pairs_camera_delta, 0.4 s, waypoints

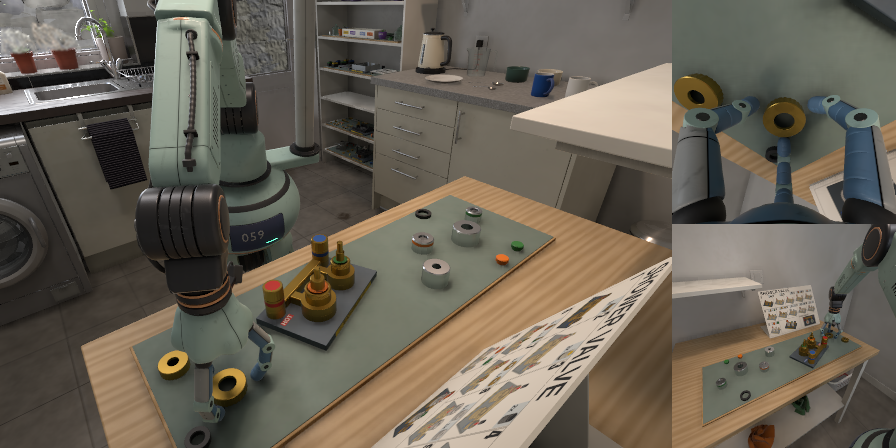R -146 213 515, 2 86 51, 82 28 -49, 63, tips 0 -40 146, 34 19 147, -34 20 147. Base. Camera 469, -2 -86 -51

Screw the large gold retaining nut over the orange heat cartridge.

position x=+0 y=+0 z=+0 grip=-13 thumb thumb_x=+0 thumb_y=+7 thumb_z=+0 index index_x=-6 index_y=-3 index_z=+0 middle middle_x=+6 middle_y=-4 middle_z=+0 | base forward=+0 left=+0 turn_left=+0.0
